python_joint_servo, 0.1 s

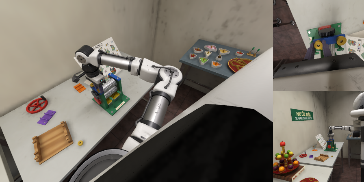R joints 66 94 -82 109 96 -96 -66, 700 -97 205, 0 0 -100, 95 32 0, 26. Torso joints 676. Base. Head -34 49. Camera 234 -45 665, 55 -37 -75, -56 -83 0
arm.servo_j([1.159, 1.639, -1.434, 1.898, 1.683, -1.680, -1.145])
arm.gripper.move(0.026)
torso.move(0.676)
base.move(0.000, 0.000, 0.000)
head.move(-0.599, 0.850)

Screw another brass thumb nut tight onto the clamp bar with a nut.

arm.servo_j([1.158, 1.657, -1.450, 1.898, 1.695, -1.658, -0.630])
arm.gripper.move(0.000)
torso.move(0.677)
